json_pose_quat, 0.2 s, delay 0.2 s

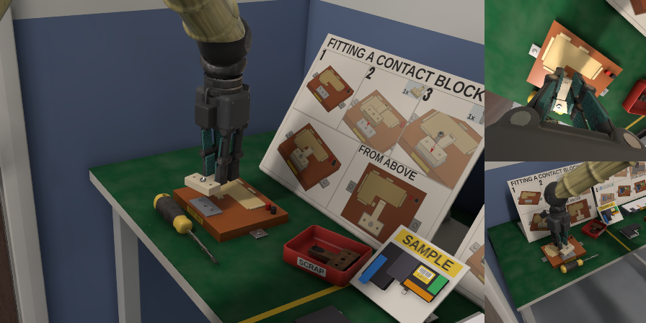R 772 -139 75, 0 0 -100, -8 -100 0, 17. Base. Camera 48 -749 529, 72 56 -42, 63 -78 4
{"arm": {"position": [0.772, -0.139, 0.075], "rotation": [0.000, -0.999, 0.038, -0.001], "gripper": 0.017}, "base": [0.000, 0.000, 0.000]}

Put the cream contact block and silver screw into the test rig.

{"arm": {"position": [0.771, -0.156, 0.058], "rotation": [0.001, -0.986, 0.165, -0.002], "gripper": 0.000}}
